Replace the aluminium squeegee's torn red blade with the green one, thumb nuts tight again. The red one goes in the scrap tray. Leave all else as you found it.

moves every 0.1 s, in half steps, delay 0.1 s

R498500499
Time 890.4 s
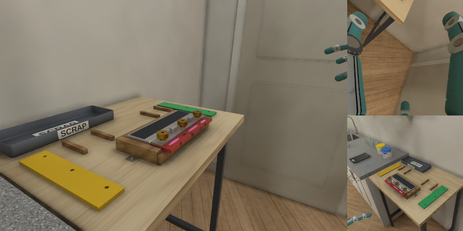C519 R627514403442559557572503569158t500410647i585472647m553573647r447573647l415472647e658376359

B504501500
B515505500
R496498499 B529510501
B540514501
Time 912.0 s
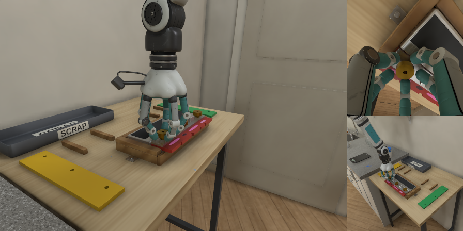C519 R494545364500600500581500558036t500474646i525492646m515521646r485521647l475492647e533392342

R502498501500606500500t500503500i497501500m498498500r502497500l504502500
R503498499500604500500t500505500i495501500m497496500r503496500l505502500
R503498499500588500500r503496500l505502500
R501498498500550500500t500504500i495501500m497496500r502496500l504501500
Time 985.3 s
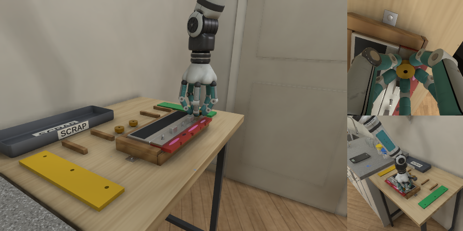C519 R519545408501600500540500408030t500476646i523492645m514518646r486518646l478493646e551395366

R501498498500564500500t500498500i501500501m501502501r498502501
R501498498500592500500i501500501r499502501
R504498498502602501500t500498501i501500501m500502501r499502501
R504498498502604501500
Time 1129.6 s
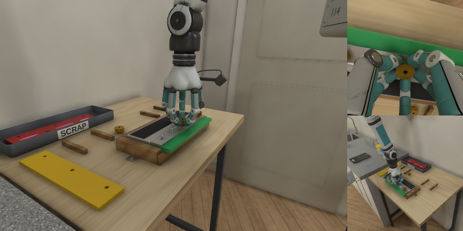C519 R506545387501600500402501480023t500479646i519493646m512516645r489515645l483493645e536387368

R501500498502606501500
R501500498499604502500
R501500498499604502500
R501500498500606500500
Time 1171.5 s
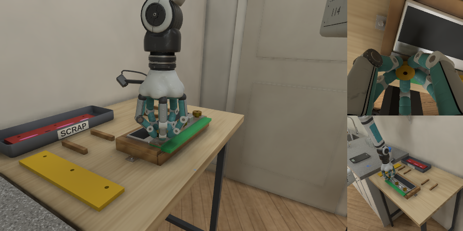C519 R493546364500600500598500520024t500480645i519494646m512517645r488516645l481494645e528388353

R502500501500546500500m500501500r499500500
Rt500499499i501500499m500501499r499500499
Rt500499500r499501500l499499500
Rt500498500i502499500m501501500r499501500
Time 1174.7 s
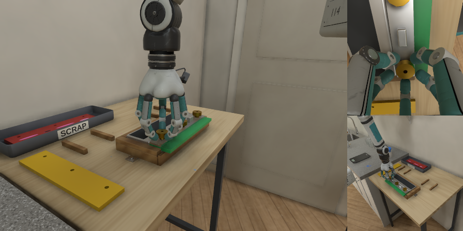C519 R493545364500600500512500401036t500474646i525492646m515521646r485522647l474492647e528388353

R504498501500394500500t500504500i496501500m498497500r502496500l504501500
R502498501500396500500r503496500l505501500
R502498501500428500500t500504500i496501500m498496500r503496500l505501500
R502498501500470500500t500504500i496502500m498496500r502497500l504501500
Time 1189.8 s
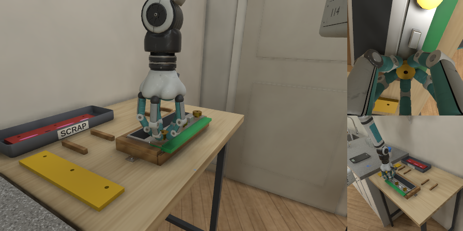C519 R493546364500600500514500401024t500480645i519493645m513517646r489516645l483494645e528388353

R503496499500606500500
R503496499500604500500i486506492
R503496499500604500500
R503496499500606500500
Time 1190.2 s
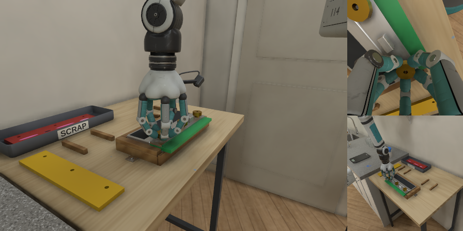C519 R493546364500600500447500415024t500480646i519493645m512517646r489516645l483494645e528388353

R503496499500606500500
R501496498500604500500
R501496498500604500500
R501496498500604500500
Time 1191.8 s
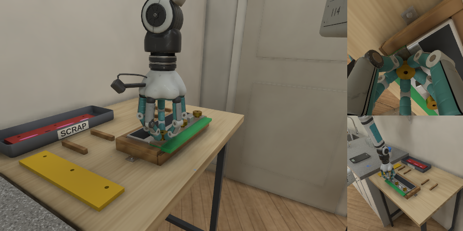C519 R493546364500600500557500582024t500481646i519494645m512517646r489516645l482494646e528388353

R502496501500602500500t500510494r506489493l514505491
R502498501500602500500t500505497i494502497m495493496r503494497l507502496
R503496502500600500500t500499500i499500500m499500500r500499500l500500501
R503496502500580500500i501500500m500501500r500501500l499500500
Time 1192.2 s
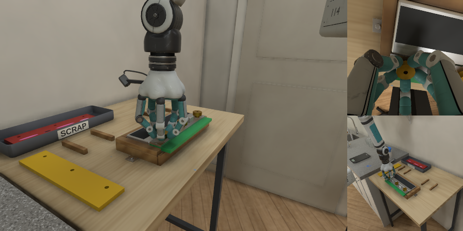C519 R493546364500600500598500519025t500480645i519493645m512517646r489516645l482494646e528388353

R502498501500542500500m500501500r500501500
Rt500500499i501500499m501501499r500501499l500500499
Rt500499500i501500500r499501500l499499500
R504498501t500497500i503499500m502502500r498502500l497499500
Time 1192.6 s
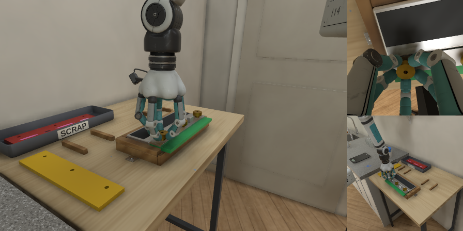C519 R493546364500600500600500491029t500478646i521493645m513519645r488518645l480494646e528388353

R504498501500480500500
R502498501500440500500i501500500r499500500l499500500
R502498501500412500500t500499500i501500500r499500500l497499500
R503500499499402502500t500498501i501500501r499501501
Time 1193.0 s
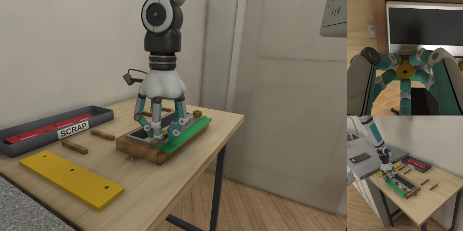C519 R493546364500600500598500521033t500476646i523492645m515521646r486520646l478493646e528388353

R503498499499400502500i502500501
R502498501500398500500m501501501r499502501
R502498501500396500500r499501500
R502500501500396500500r499501500
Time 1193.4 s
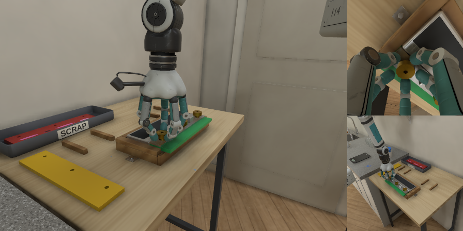C519 R493546364500600500556500583035t500474647i524492646m515521646r485521647l476492646e528388353

R502498501500396500500
R502498501500394500500
R502498501499394502500
R503498499498396499500
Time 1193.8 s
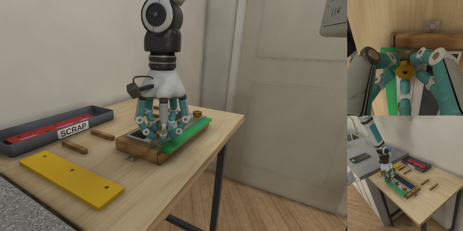C519 R493546364500600500470500595036t500474647i524492646m516521647r485521646l475492646e528388353

R503498502500396500500
R502500501500394500500
R502498501500396500500
R502498501500396500500
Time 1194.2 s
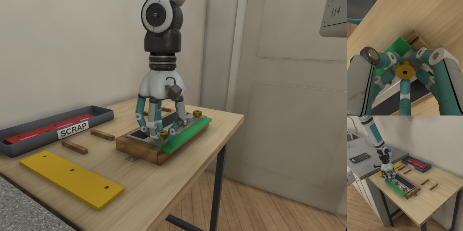C519 R493546364500600500416500554036t500474647i524492646m516521647r485521646l475492646e528388353

R502498501500396500500
R503498499500396500500
R503498499500394500500
R502498501500394500500
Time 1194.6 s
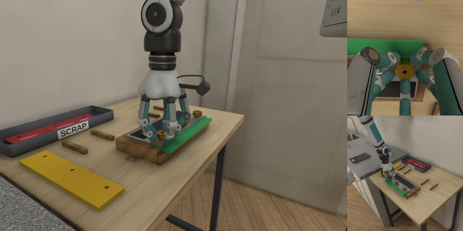C519 R493546364500600500402500478036t500474647i524492646m516521647r485521646l475492646e528388353

R502500501500396500500
R502500501500396500500
R502498501500394500500
R502498501500394500500
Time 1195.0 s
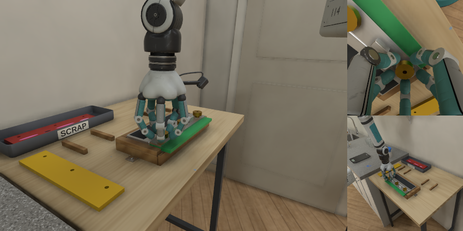C519 R493546364500600500457501410036t500474647i524492646m516521647r485521646l475492646e528388353

R504498501500396500500
R503498499500396500500
R502498501500396500500
R502498501500396500500t500502500m499499500r500499500
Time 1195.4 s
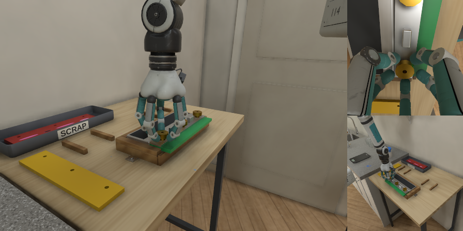C519 R493546364500600501534501406036t500474647i524492646m516521647r485521646l475492646e528388353

R502498501500398500500t500505500i496501500m497496500r502496500l504501500
R502498501500400500500t500505500r503496500
R503500499500430500500t500504500m497496500r503496500
R503500499500472500500t500501500m499498500r501498500
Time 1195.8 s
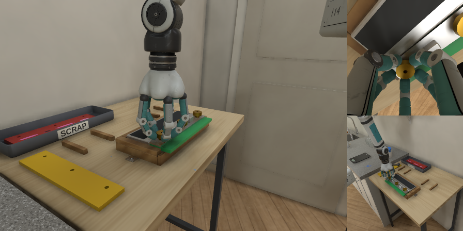C519 R493546364500600501584500445028t500479647i522493646m513518647r487518647l478493646e528388353

R502498501500524500500t500507497i491503496m494492495r506492496l509503496
R502498501499570502500t500513493i483505491m490486490r510487491l516505491
R502498501499596502500t500513493m489486490r510487491
R502498501500604500500r508488492
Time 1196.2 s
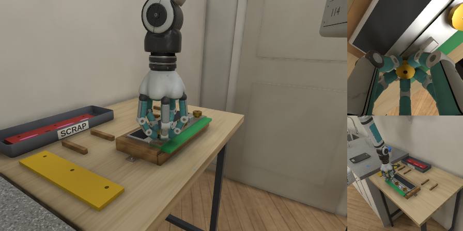C519 R493546364500600500557501418023t500481646i519494646m512516646r489515645l481495645e528388353

R503496499500606500500t500513493i484505491m488486490r509487491l516504491
R503496499500606500500t500514492i482506489m487484489r511485489l518504490
R502496501500606500500t500515491i480506488m486484488r511484488l519504489
R502496501500604500500
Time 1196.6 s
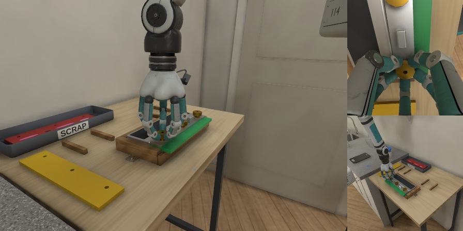C519 R493546364500600500491500400022t500481646i519494645m512516646r489515645l481495645e528388353

R502496501500604500500
R502496501500606500500t500516491i480506488m486483487r512484488l520504488
R502496501500606500500r513484488l521505488
R502496501500606500500i479506487r513484487l521505487
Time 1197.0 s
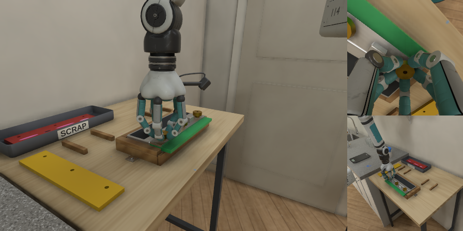C519 R493546364501600500422501437022t500481646i519494645m512516646r488515645l481494645e528388353

R503496499500606500500
R503496499500606500500
R503496499500606500500
R502496501502604501500
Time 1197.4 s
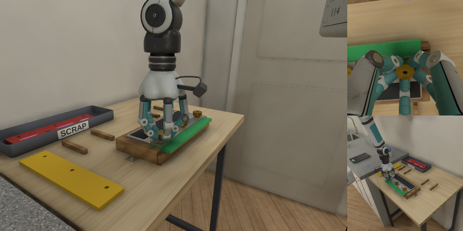C519 R493546364501600500402501522022t500481646i519494645m512516646r488515645l481494645e528388353

R502496501502604501500
R503496499500606500500
R502496501499606502500
R500496500500606500500i479505488r513484488l521503488
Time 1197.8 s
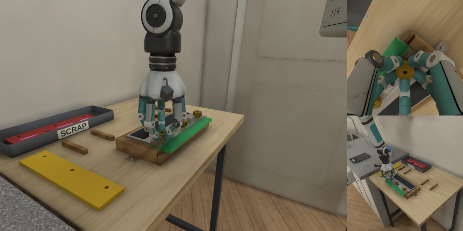C519 R493546364500600500448500585022t500481646i519494645m512516646r489515645l481495645e528388353

R500496500500606500500
R500496500500606500500t500514493i483504490m487486490r511487491l518502490
R500496500502606501500t500515491i481506488m485485488r512485489l520503488
R500496500502604501500t500516491i480507488m484485487r511483488l521503488
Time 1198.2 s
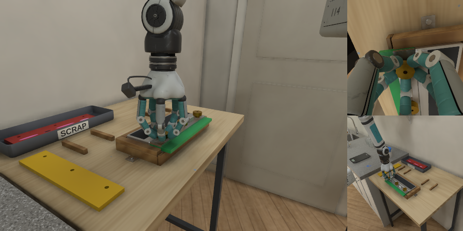C519 R493546364500600500525500597023t500481646i518492645m514515646r491516645l481495645e528388353

R503496499500578500500m482485487r509482488l520502488
R502496501500536500500i481509488m480487487r507481488l519501489
R502496501500510500500
Rt500515491i482511488m478488487r505480489l518500490
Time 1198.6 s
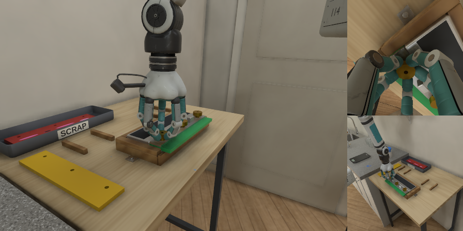C519 R493546364500600500556500583023t500481646i518491645m516514646r493518645l483495644e528388353

hold
Ri482512488m477489486r504479488l518500490
hold
R502494501
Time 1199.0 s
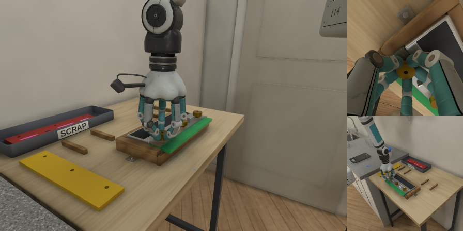C519 R493546364500600500556500583023t500481646i518492645m515514646r492517645l483495644e528388353

Rt501516491i482513487m477488486r505478488l519500489
hold
hold
R502494501500498500500t501511494i486508492m484490490r505484491l514501493
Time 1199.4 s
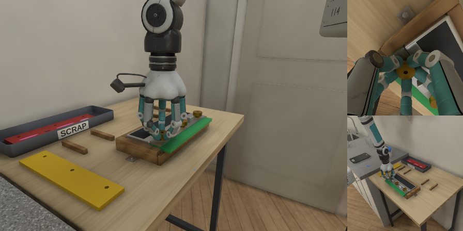C519 R493546364500600500556500583023t500481646i518493645m514515646r491517645l483494644e528388353

R502496501500492500500t500503498i496503498m495497498r501495498l504501498
R502496501t500499500i500499500m501500500r500501500l500501500
Ri501500500l499500500
Rt500499500m500501500
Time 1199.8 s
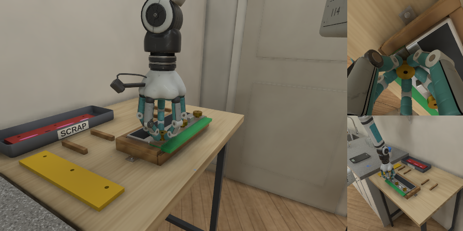C519 R493546364500600500552500585026t500480646i519492646m515516647r490519646l481494645e528388353

Ri501500499m500501499r500500499l500500499
Rt500497499i503499499m501503499r498502499l498499499
Rt500493500i507498500m503506500r495505500l493498500
Rt500493500i507499501m502506500r494504500l492497501
Rt500495501m501504501r495503501l494498502
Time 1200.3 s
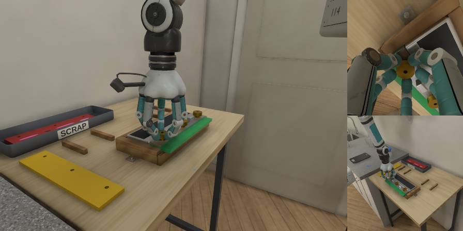C519 R493546364500600500553500585032t500476646i522491645m517519646r488521645l478493645e528388353

hold
Ri501500501
Rm499501500
R503500499
hold
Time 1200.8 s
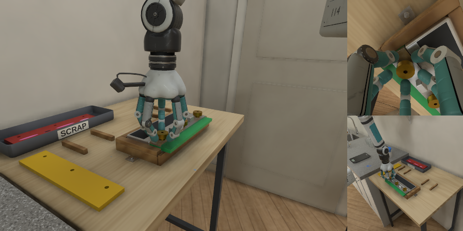C519 R493546364500600500553500585042t500471647i528491647m517523647r484523646l472491647e528388353

hold
hold
R502484501
R502468501499496502500t500498500i502500500m501502500r498502500l498500500
R504456501502476504500t500495500i505499500m503504500r496504500l495499500
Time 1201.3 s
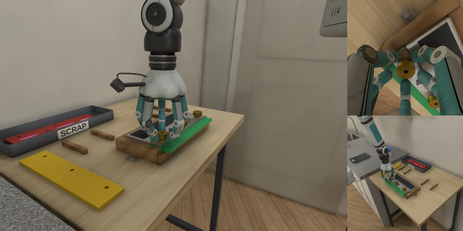C519 R493544364500600500552500585042t500471647i528491647m517523647r484524646l472491647e530386353

R504448501503454507500t500491500i508498500m505507500r494507500l492498500
R508440503506430509500t500490500i510497500m507509500r494509500l490497500
R514434504511414509500t500491500i509497500m506508500r494508500l491497500
R524434507512408511500
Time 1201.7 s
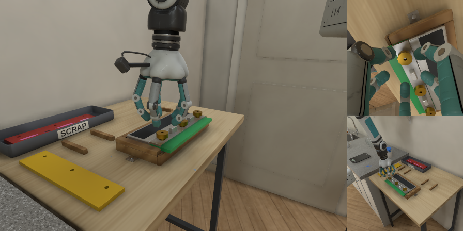C519 R494532364494600503513498599061t500461647i536488647m522531647r478531646l464488647e540375349

R532438507513410509500
R535440509516414506500
R535442509517416507500
R535446509518418505500
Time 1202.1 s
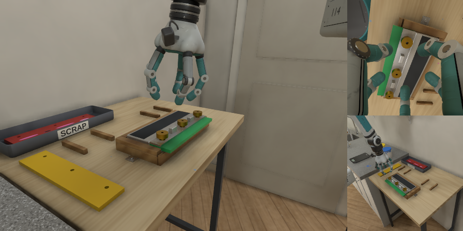C519 R499520366486599506456488589070t500457647i540487647m525535647r475535646l459487647e552367347

R532448509519420503500
R526456508518434502500
R521468504513454502500
R514482504509472501500
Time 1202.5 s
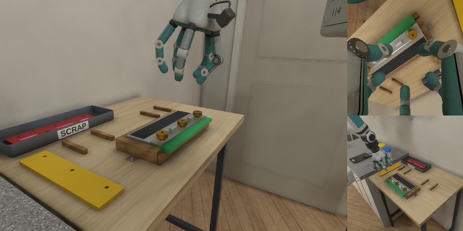C519 R506509367478597509416476549070t500457647i540487647m525535647r474535646l459487647e567360343

R505492503
hold
hold
hold
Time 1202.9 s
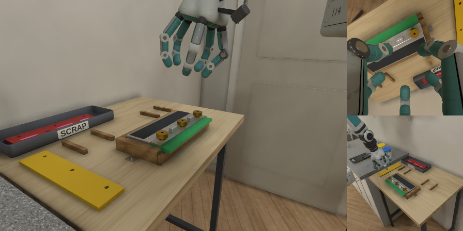C519 R507507368476597510411474537070t500457647i540487647m525535647r474535646l459487647e571359342

hold
hold
hold
hold
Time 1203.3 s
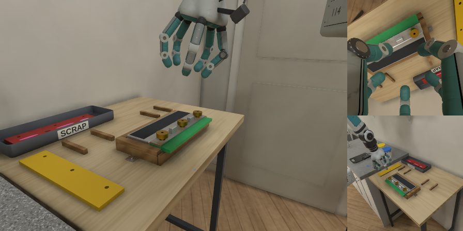C519 R507507368476597510411474537070t500457647i540487647m525535647r474535646l459487647e571359342

hold
hold
hold
hold
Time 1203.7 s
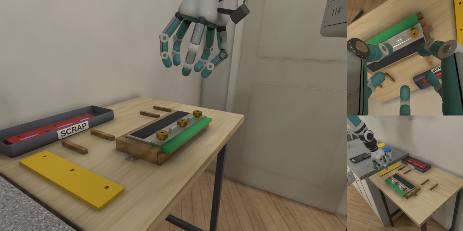C519 R507507368476597510411474537070t500457647i540487647m525535647r474535646l459487647e571359342

done
